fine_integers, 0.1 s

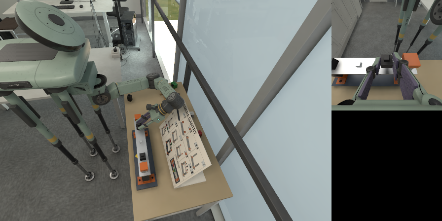R 472 -251 216, -76 -5 -65, -6 100 0, 29. Base. Camera 510 -777 939, 12 64 -76, 99 -14 4
47219,-25111,21619,709,-22716,350,2915,0,0,0

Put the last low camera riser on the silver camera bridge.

47262,-25016,21164,704,-22816,345,2058,-2,-4,-1
